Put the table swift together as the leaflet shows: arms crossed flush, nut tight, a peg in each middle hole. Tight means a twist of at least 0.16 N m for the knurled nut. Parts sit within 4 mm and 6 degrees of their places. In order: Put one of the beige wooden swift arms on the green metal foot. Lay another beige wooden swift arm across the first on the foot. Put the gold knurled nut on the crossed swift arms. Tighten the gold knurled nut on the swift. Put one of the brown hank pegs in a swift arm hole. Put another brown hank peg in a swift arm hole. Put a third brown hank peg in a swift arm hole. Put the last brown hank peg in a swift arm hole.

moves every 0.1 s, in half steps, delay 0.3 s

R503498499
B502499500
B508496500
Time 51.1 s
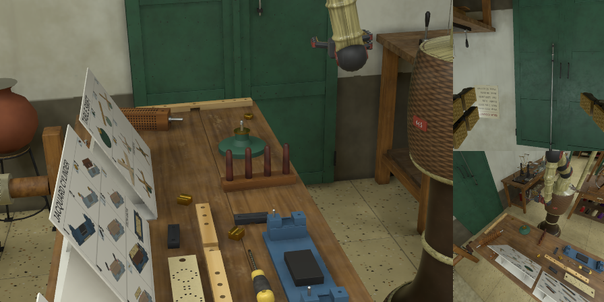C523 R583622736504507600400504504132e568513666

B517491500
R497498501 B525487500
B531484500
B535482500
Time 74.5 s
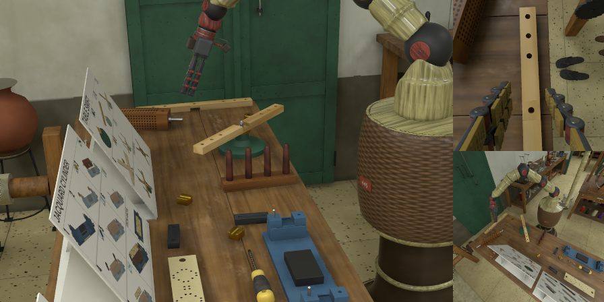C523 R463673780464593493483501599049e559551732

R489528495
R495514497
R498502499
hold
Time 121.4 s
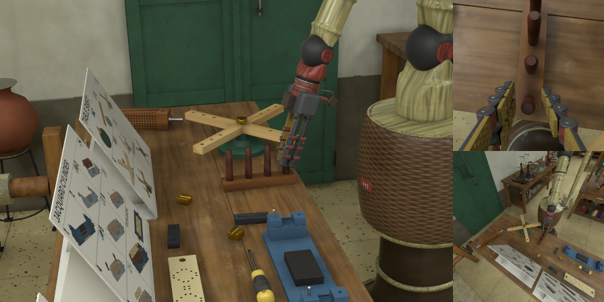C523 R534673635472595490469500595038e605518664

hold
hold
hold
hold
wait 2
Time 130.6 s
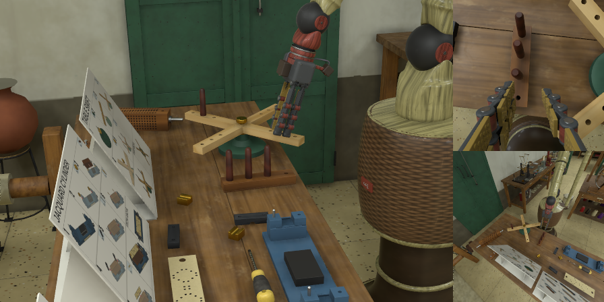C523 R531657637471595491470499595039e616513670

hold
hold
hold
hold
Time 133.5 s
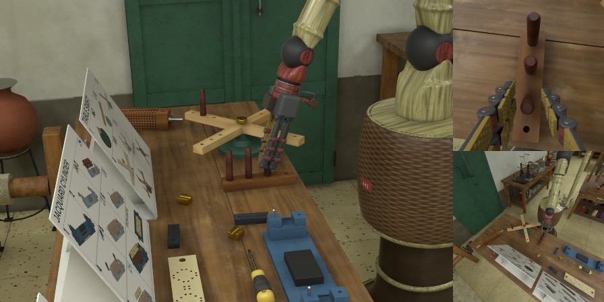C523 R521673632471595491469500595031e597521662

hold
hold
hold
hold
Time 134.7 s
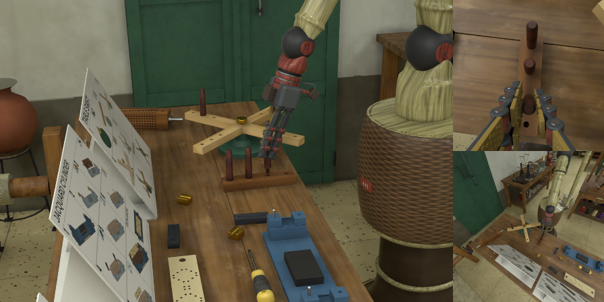C523 R521663634471595491469500595016e604517665

R505444603500508500500
R504460614501508498500
R505472620501510498500
R506482623503510499500
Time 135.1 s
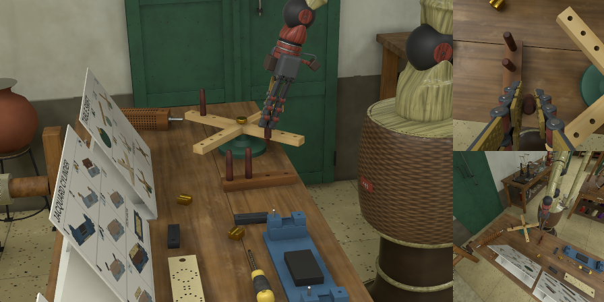C523 R522649649470595491474501596016e618511673

R508488624503510499500
R508492624503510499500
R508492624503512499500
R506494625503512499500
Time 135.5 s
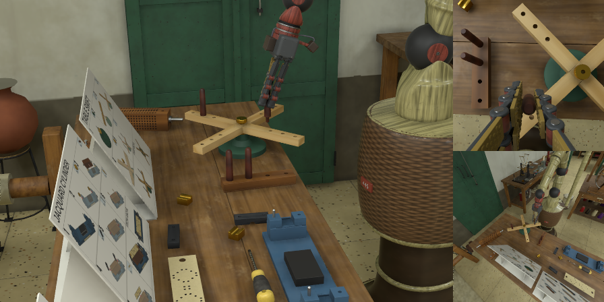C523 R524644673470595492479501598016e625510677

R508496624503512499500
R508502624503510499500
R507514614503510499500
R507532599503510499500
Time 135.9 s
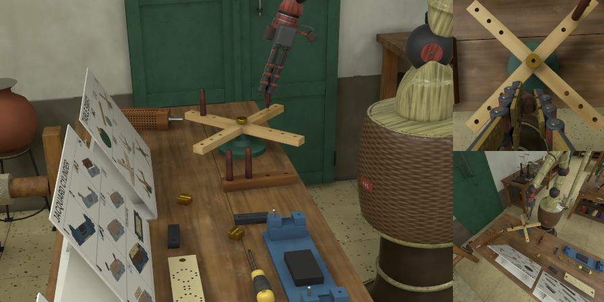C523 R526643697470595494487502599016e625511679

R505540574
R506536545503504499500
R503524521
hold
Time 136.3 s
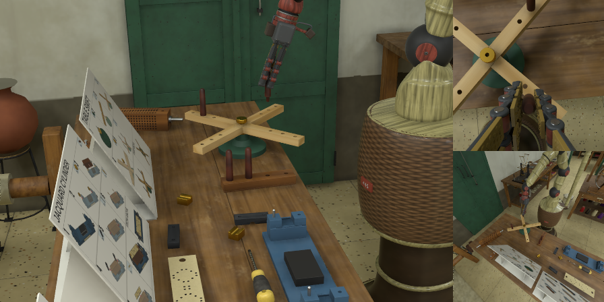C523 R527649716470595496492502600016e618513684

hold
hold
hold
hold
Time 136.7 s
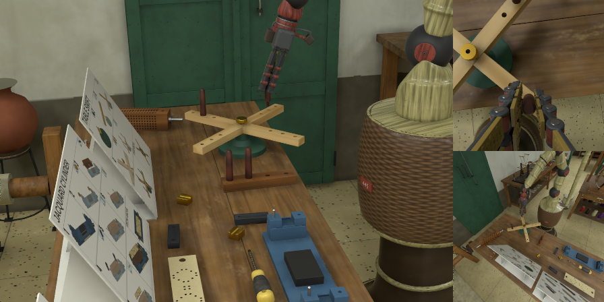C523 R527652719470595497493501600016e616513686

hold
R504498498
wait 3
R502498497
R503502495503500499500
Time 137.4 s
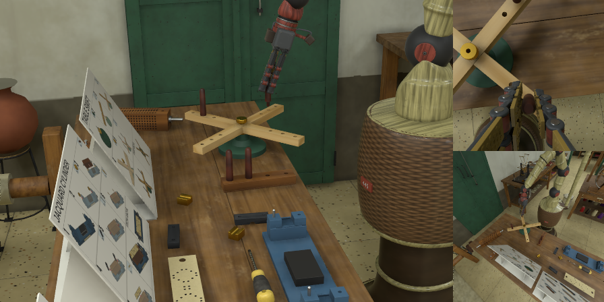C523 R527652719470595497493501600016e616514686

R505508493504500501500
R503510495
R502512497
R503514499
R503518499
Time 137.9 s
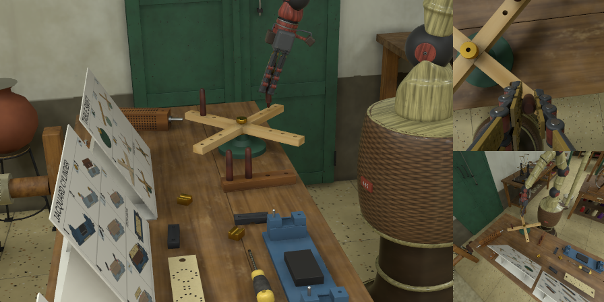C523 R528654718470595499493499600016e615514686

R503518499
R501514498
R501508498
hold
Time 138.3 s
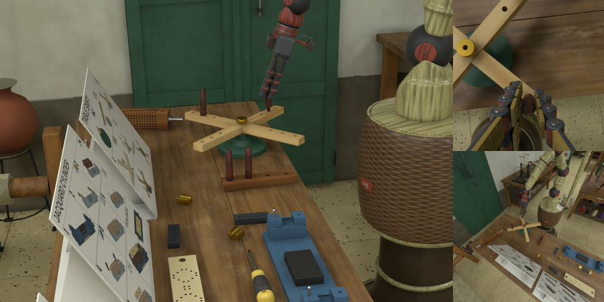C523 R528657718470595499493499600016e613515687

R503498499
hold
hold
hold
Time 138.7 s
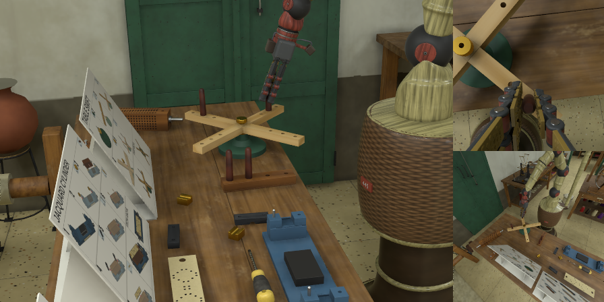C523 R528659718470595499493499600016e612515687

hold
hold
hold
hold
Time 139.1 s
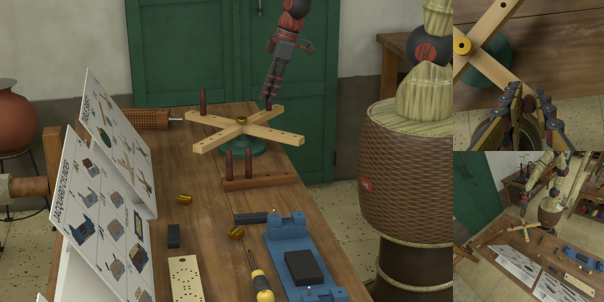C523 R528659718470595499493499600016e612515687

R503496499500502500518
hold
hold
hold
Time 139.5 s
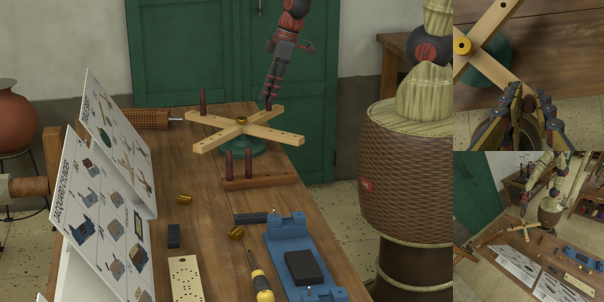C523 R528659718470595499493499600016e612515687

hold
hold
hold
R504488501
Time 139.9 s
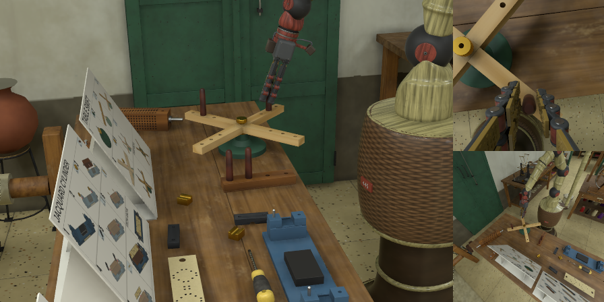C523 R528659718470595499494499600031e612515687

R507476500
R514454500
R521438497500498500504
R527422492
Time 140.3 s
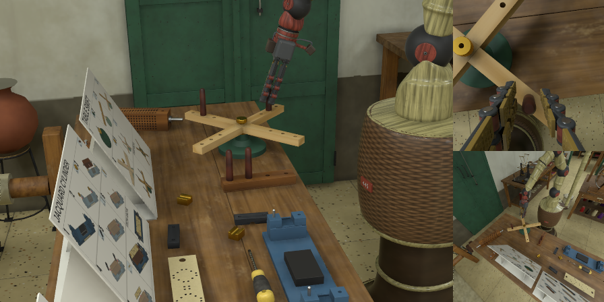C523 R528658718470595499494499600034e614515687

R528416483
R529424461500496500500
R525440435500494500500
R515466411500494500500
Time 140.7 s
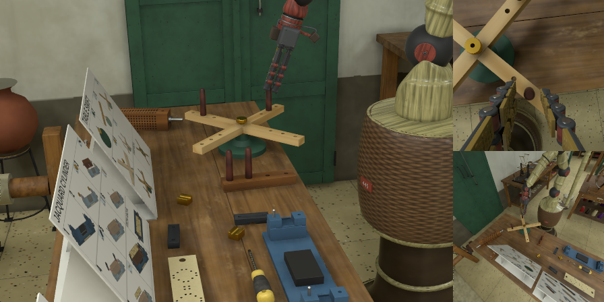C523 R532645717469595499493499600034e626511681

R503490396498492499500
R495512387498492499500
R487522387497490501500
R485528388496490499500
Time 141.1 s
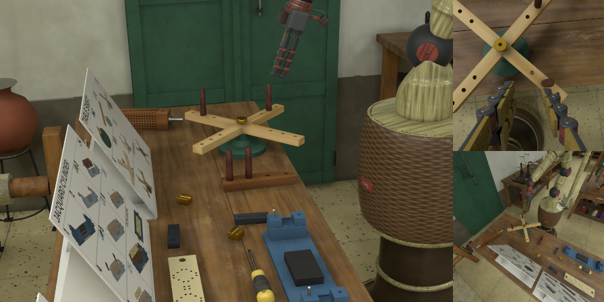C523 R535635703469595499490498599038e638509676

R482530388496490499500
R480530387497490501500
R483530387496490502500
R483530387496490502500
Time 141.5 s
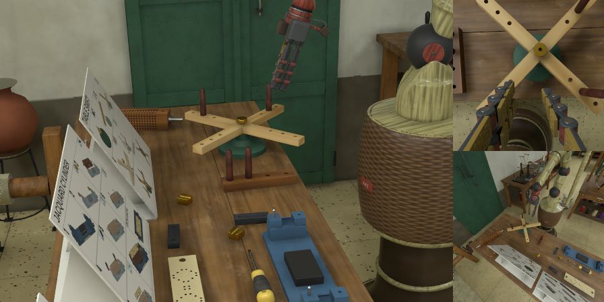C523 R532640681470595497484498599038e634510677

R482530388494488501500
R480534392496488499500
R476536394496490499500
R473544404497490501500
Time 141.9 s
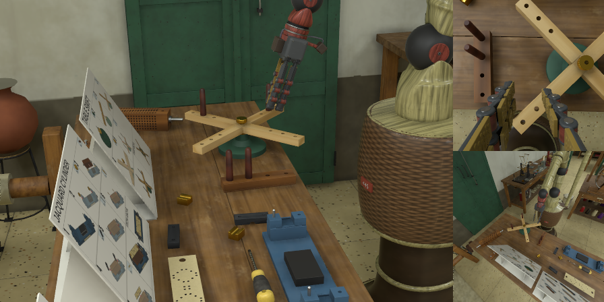C523 R527646658469595495478498597038e624511675

R469548418496492502500
R475544444496494502500
R481530468496496502500
R492516487
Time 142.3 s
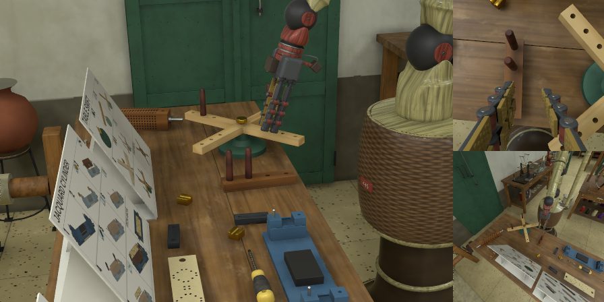C523 R521655638470595492471499596038e610514668

hold
hold
hold
hold
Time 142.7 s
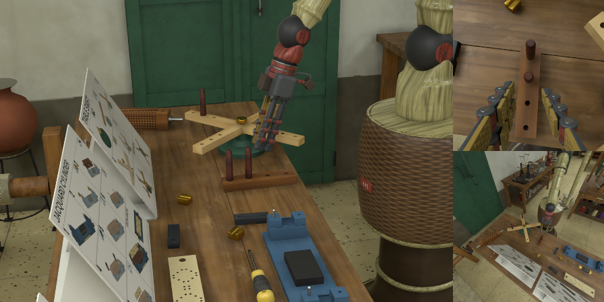C523 R518661632470595490469500595038e604517665

hold
R499496504
R499496504
hold
R501498503
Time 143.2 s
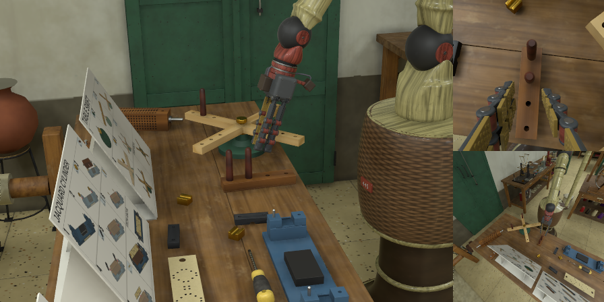C523 R518661632470595490469500595038e604517665

hold
hold
R494504501
R488514499
R479530495
